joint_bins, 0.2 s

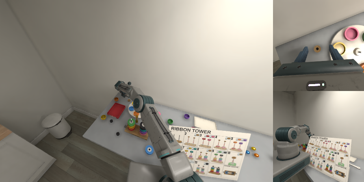R joints -25 78 29 37 -59 66 -95, 740 338 61, 37 -24 -90, -52 -85 2, 68. Torso joints 609. Base. Camera 8 162 780, 75 10 -65, 13 -99 0

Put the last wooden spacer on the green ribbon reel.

127 133 129 120 128 126 118 158 128 128 128 128
